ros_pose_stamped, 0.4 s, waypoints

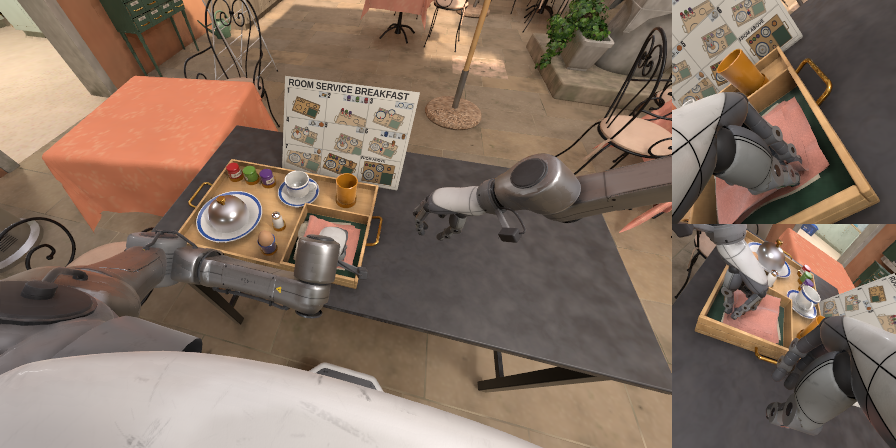R 506 -117 976, 0 0 -100, 31 95 0, 24, tips 15 31 135, 26 70 136, 7 71 135, -11 44 72. L 443 96 859, 1 0 -100, -100 -5 -1, 0, tips 17 -41 136, 27 -55 136, 8 -55 137, -11 -46 60. Base. Head 14 54. Camera 126 18 1478, 56 14 -81, 25 -97 0
right_pose: {position: {x: 0.5061, y: -0.1170, z: 0.9764}, orientation: {x: 0.159, y: 0.987, z: -0.001, w: 0.002}}
right_gripper: {position: 0.0237}
right_thumb: {thumb_x: 0.0152, thumb_y: 0.0306, thumb_z: 0.1346}
right_index: {index_x: 0.0259, index_y: 0.0705, index_z: 0.1355}
right_middle: {middle_x: 0.0067, middle_y: 0.0706, middle_z: 0.1352}
right_ring: {ring_x: -0.0107, ring_y: 0.0438, ring_z: 0.0715}
left_pose: {position: {x: 0.4426, y: 0.0956, z: 0.8586}, orientation: {x: -0.725, y: 0.689, z: -0.002, w: 0.003}}
left_gripper: {position: 0.0000}
left_thumb: {thumb_x: 0.0168, thumb_y: -0.0409, thumb_z: 0.1360}
left_index: {index_x: 0.0272, index_y: -0.0551, index_z: 0.1361}
left_middle: {middle_x: 0.0083, middle_y: -0.0550, middle_z: 0.1370}
left_ring: {ring_x: -0.0107, ring_y: -0.0463, ring_z: 0.0599}
base: {forward: 0.0000, left: 0.0000, turn_left: 0.000}
head: {pan: 0.251, tilt: 0.949}

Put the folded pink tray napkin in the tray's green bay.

right_pose: {position: {x: 0.5060, y: -0.1167, z: 0.9765}, orientation: {x: 0.157, y: 0.988, z: 0.001, w: 0.000}}
right_gripper: {position: 0.0247}
right_thumb: {thumb_x: 0.0148, thumb_y: 0.0308, thumb_z: 0.1346}
right_index: {index_x: 0.0259, index_y: 0.0703, index_z: 0.1355}
right_middle: {middle_x: 0.0067, middle_y: 0.0707, middle_z: 0.1358}
right_ring: {ring_x: -0.0107, ring_y: 0.0438, ring_z: 0.0716}
left_pose: {position: {x: 0.4441, y: 0.0898, z: 0.8586}, orientation: {x: -0.723, y: 0.691, z: -0.002, w: 0.004}}
left_thumb: {thumb_x: 0.0196, thumb_y: -0.0597, thumb_z: 0.1300}
left_index: {index_x: 0.0245, index_y: -0.0469, index_z: 0.1333}
left_middle: {middle_x: 0.0065, middle_y: -0.0457, middle_z: 0.1324}
left_ring: {ring_x: -0.0107, ring_y: -0.0463, ring_z: 0.0598}
base: {forward: 0.0000, left: 0.0001, turn_left: 0.000}
